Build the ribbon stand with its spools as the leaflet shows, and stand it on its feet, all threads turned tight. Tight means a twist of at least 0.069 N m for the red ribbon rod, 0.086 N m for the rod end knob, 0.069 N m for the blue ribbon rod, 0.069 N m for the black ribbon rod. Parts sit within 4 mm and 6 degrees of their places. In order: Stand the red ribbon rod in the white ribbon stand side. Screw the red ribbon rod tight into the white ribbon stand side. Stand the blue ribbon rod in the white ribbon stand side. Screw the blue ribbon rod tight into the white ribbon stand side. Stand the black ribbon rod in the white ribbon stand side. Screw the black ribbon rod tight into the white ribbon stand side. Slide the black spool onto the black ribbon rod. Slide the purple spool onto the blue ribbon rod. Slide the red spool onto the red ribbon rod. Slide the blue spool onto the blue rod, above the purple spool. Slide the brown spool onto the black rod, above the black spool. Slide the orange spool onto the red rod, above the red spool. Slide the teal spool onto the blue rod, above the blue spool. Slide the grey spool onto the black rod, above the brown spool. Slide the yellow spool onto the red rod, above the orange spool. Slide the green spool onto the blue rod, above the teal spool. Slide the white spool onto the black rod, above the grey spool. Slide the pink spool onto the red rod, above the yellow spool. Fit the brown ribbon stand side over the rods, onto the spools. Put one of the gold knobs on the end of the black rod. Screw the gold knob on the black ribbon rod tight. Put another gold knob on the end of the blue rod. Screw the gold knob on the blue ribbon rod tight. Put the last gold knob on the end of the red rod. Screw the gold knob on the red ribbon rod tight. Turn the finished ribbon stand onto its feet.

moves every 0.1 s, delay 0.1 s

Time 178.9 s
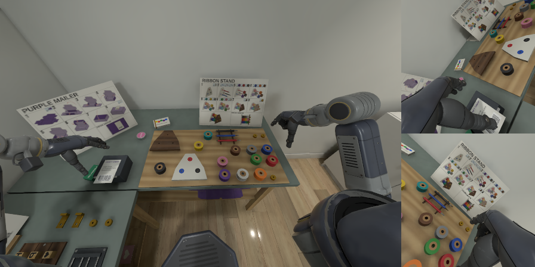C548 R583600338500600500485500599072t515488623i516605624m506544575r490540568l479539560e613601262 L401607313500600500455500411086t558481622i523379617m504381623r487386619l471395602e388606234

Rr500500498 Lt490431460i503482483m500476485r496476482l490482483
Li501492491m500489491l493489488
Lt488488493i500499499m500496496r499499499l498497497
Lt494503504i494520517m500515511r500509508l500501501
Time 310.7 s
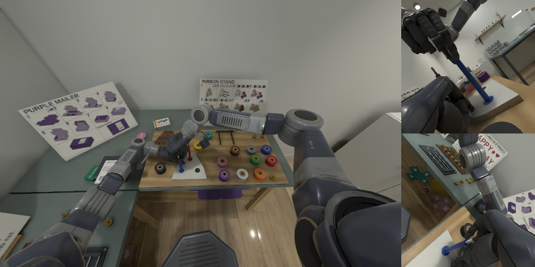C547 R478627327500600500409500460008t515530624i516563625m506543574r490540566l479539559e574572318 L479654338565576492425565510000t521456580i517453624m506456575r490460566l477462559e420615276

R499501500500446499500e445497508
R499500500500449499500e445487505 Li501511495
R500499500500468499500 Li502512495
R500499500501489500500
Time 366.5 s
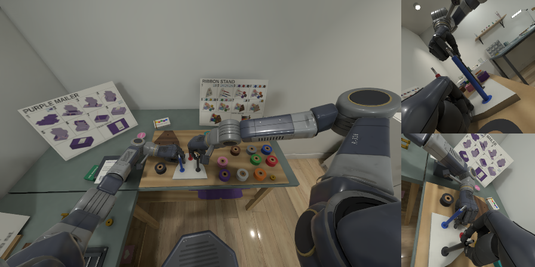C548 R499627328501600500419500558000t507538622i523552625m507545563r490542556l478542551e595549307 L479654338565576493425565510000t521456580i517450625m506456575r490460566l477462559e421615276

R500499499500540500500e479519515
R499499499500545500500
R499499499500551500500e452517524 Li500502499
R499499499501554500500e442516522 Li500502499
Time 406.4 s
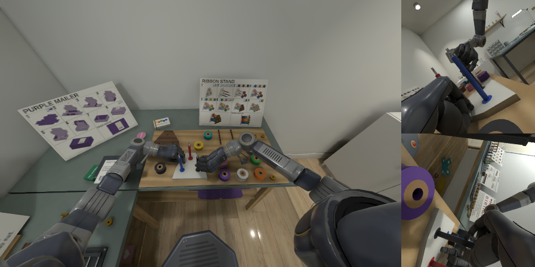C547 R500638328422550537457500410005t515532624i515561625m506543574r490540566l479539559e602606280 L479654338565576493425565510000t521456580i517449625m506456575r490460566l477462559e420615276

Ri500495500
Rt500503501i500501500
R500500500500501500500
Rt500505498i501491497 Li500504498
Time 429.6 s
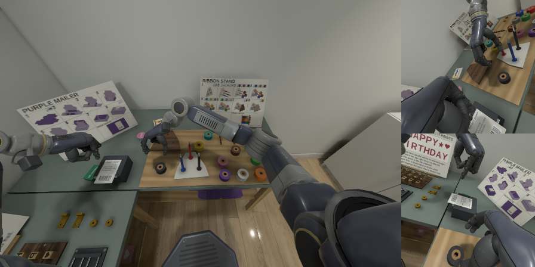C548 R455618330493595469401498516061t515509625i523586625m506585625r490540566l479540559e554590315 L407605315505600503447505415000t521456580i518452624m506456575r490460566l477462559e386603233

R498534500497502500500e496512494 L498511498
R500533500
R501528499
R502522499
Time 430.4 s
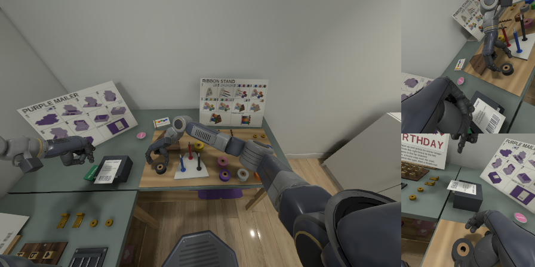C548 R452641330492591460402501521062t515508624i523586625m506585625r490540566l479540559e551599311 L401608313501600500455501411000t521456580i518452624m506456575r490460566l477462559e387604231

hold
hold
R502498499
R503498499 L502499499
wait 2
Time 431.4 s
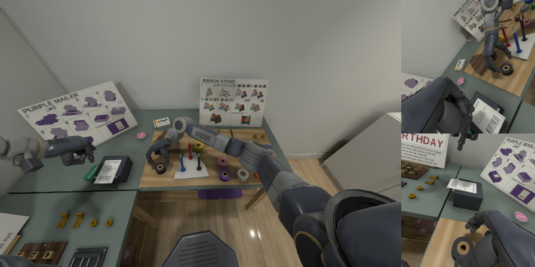C548 R452644330492591460402501521062t515508624i523586625m506585625r490540566l479540559e551599310 L401608313501600500455501411000t521456580i518452624m506456575r490460566l477462559e387604231

R500521499500500501500
R501512499
hold
hold
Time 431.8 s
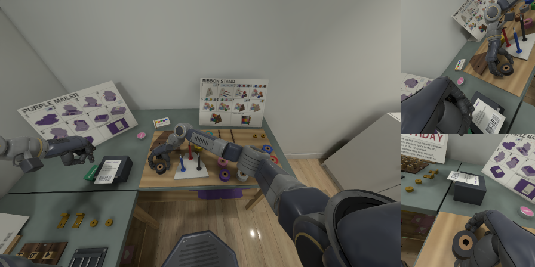C548 R452652330492591460402500521062t515508624i523586625m506585625r490540566l479540559e549603308 L401608313501600500455501411000t521456580i518452624m506456575r490460566l477462559e387604231

Rt500504500i500496500m500496500
Rt500505500m500495500
Ri501495500m500495500
Rt500504500i501495500m500495500
Rt500504500i500495500m500495500
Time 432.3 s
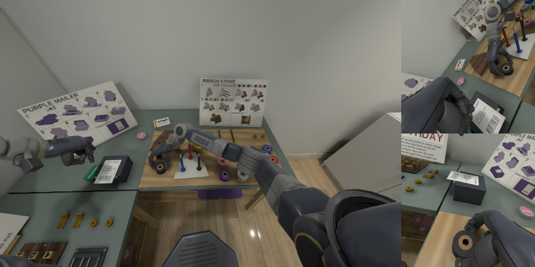C548 R452652330492591460402500521054t515512625i523582625m506581625r490540566l479540559e549603308 L401608313501600500455501411000t521456580i518452624m506456575r490460566l477462559e387604231

R501497500t500504500i500495500m500495500
R501487499t500499500i500495500m500500499e501493505
R501475499t500504500i500499500m500499500e503488508
R501460499t501509499i499498499m500497499r500500498l500500498e504484510
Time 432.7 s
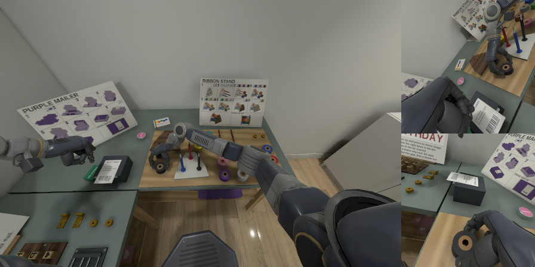C548 R452649330492591460402500521050t515513625i524577626m506578626r490540566l479540559e549602309 L401608313501600500455501411000t521456580i518452624m506456575r490460566l477462559e387604231

R502448499t501514498i499497499m500494499r500500497e503480512
R505443499t501512498i499495499l501500497e504478512
R509443499t501512499i500493500m500493499r500500497e507477511
R520447498r500500497l501500498e515479509
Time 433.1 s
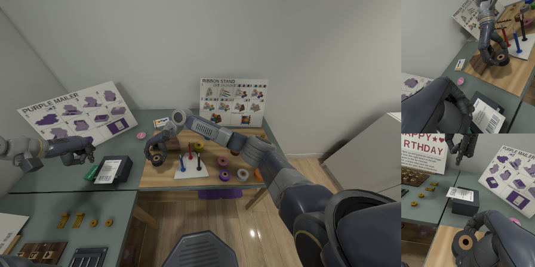C548 R453629330492592461402500521048t515515624i524578625m506578625r490540563l479540557e552594313 L401608313501600500455501411000t521456580i518452624m506456575r490460566l477462559e387604231

R534455498l500500498
R546469498i499494499r500500497l500500498
R554483498
R558493499r500501497l500501498e542507488
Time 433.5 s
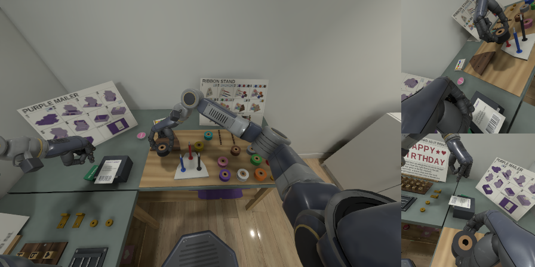C548 R466610330492592461402500521048t515515625i524577626m506577626r490540560l479540555e563588315 L401608313501600500455501411000t521456580i518452624m506456575r490460566l477462559e387604231

R559500498e542508484
R557503498e539509481
R552504498r500501499l500501498
R535509499
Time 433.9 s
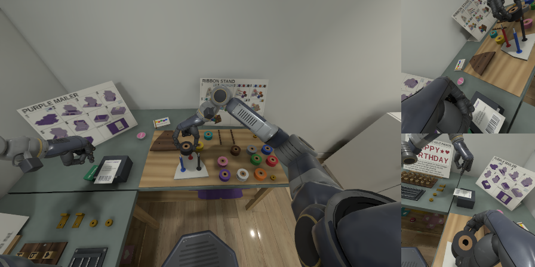C548 R488608329491592461402500521048t515514625i524577625m506577626r490541558l479541553e581592308 L401608313501600500455501411000t521456580i518452624m506456575r490460566l477462559e387604231

R517514499
R506510499r499501499
hold
L501500499
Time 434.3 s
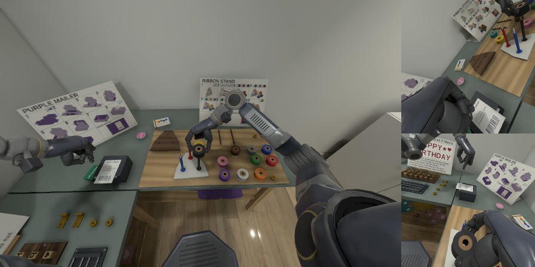C548 R501612329491591460402500521048t515514625i524577625m506577626r490542557l478542551e587596303 L401608313501600500455501411000t521456580i518452624m506456575r490460566l477462559e387604231

R501500499
hold
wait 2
R500501499
hold
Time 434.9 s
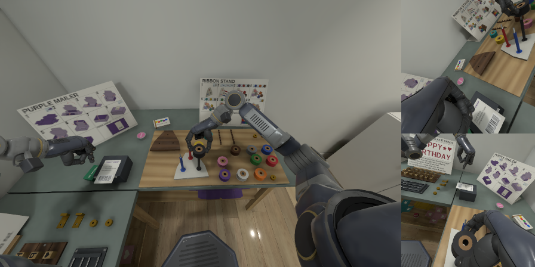C548 R501612329492591460402500521048t515514625i524577625m506577626r490542556l478542551e587596303 L401608313501600500455501411000t521456580i518452624m506456575r490460566l477462559e387604231

R501500499
hold
hold
R500505501503500499500
R500511502505500499500
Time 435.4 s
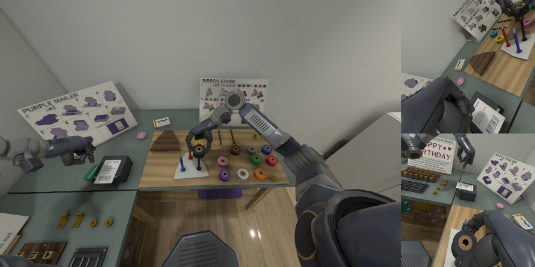C548 R501613329492592461402500521048t515514625i524577625m506577626r490542556l478542551e587596302 L401608313501600500455501411000t521456580i518452624m506456575r490460566l477462559e387604231

R500514500
R501515499502500500500
R501513500501500500500
R501510499
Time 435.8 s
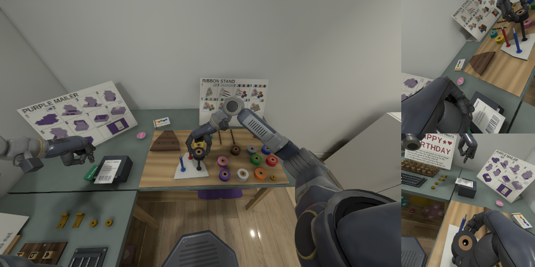C548 R500619330493593465402500520048t515514625i524577625m506577626r490542556l478542551e587598301 L401608313501600500455501411000t521456580i518452624m506456575r490460566l477462559e387604231

R501505499
R501501499
hold
hold
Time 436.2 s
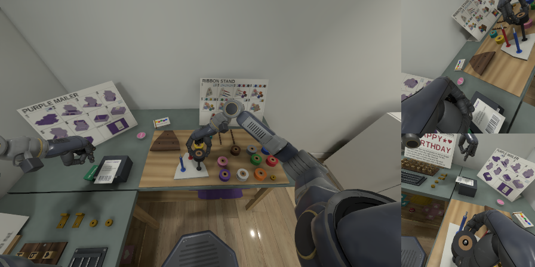C548 R500622330493593465402500520048t515514625i524577625m506577626r490542556l478542551e587600300 L401608313501600500455501411000t521456580i518452624m506456575r490460566l477462559e387604231

R501512499e501502497
R501525499
R501534500
R501539500
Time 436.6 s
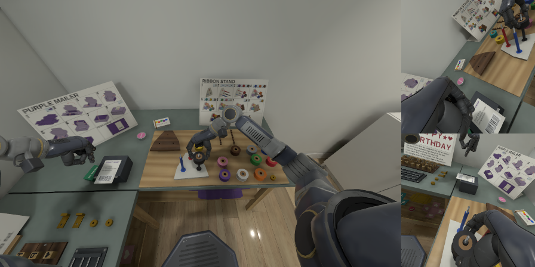C548 R501629330493593465402500520048t515515625i524577625m506577626r490542556l478542551e587602298 L401608313501600500455501411000t521456580i518452624m506456575r490460566l477462559e387604231

R501539499t500512498m500493498r500501500
R501535499e497512491
R501526499e498507495
R501516499
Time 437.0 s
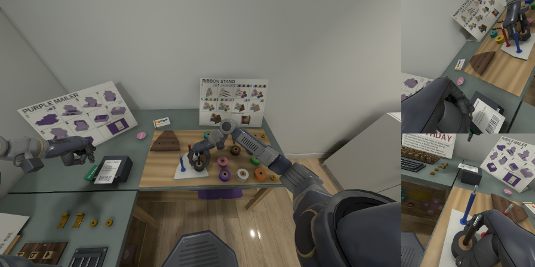C548 R500644330493593465402500520048t515514624i524577625m507577625r490543556l478542551e586609293 L401608313501600500455501411000t521456580i518452624m506456575r490460566l477462559e387604231

R501507499
hold
hold
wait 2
R501499500
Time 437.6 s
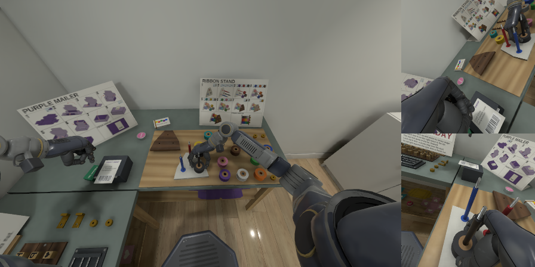C548 R501648330493593465402500520048t515514624i524577625m507577625r490543556l478542551e585610292 L401608313501600500455501411000t521456580i518452624m506456575r490460566l477462559e387604231

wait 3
Rt500506500i500497500m500497500
Rt499500500i500499500m500499500
R501499499t500498500i500502500m500501500
R501497499t500497500i500503500m500503500
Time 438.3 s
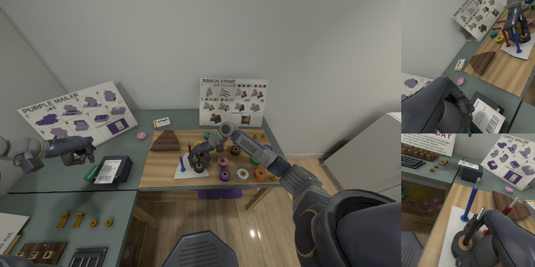C548 R501648330493593465402500520049t515514624i524577626m507577626r490543556l478542551e585610292 L401608313501600500455501411000t521456580i518452624m506456575r490460566l477462559e387604231

R501487499t500497500i500504500m500504500
R501474499t500495500i500506500m500507500r500499502l500499501
R500459499t500497500r500500504l501497503
R500448499r500499504l501498505e505478517
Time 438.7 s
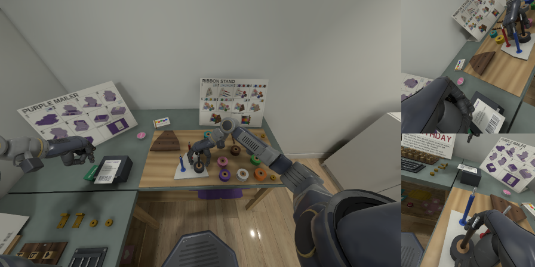C548 R501640330493593465402500521059t514509624i524583626m507583626r490542557l478541551e586608293 L401608313501600500455501411000t521456580i518452624m506456575r490460566l477462559e387604231

R501443498500499500500e505473519
R505444497499498500500r500497504l500500502e503473518
R518456494499491500500r500498504l500500502
R532473490498484500500r500499504
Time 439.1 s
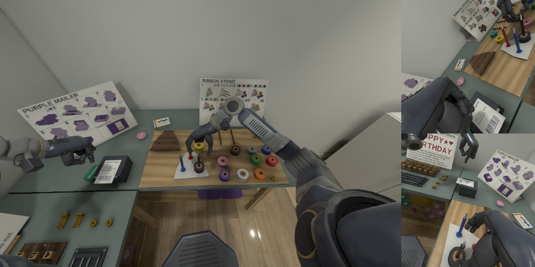C548 R502616330494593465402500517062t514508624i524585625m507586626r490540562l479539556e588598301 L401608313501600500455501411000t521456580i518452624m506456575r490460566l477462559e387604231

R540501487497481500500r500500502l500500502
R543526486498479500500r500500502
R542538486498479500500l501500502e510512484
R539540487497481500500e512504487
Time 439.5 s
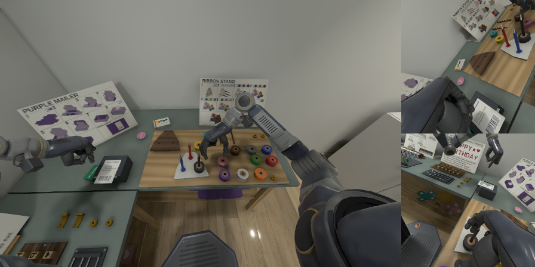C548 R520620324505593462401501488062t514508624i524585625m507586626r490540565l478539558e592597298 L401608313501600500455501411000t521456580i518452624m506456575r490460566l477462559e387604231

R530538490498485500500e511499491
R519534493499490500500e505502494
R510528496
R504522498500498499500
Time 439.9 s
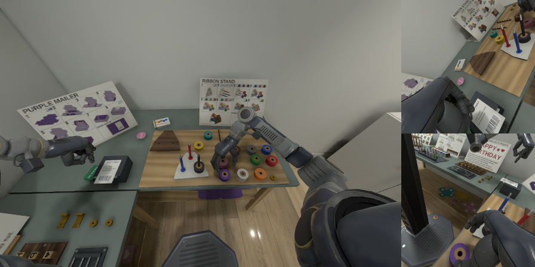C548 R531636320512591461405500469062t514508624i524585625m507586626r490540566l479539559e596599293 L401608313500600500455501411000t521456580i518452624m506456575r490460566l477462559e387604231

R501512499
hold
R500500499
hold
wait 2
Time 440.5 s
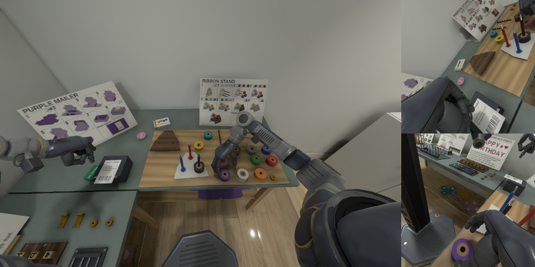C548 R531640320513591462405500468062t514508624i524585625m507586626r490540566l479539559e596601292 L401608313501600500455501411000t521456580i518452624m506456575r490460566l477462559e387604231

hold
R500500499
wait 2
R499511500
R499523500
R500526499
R500522499
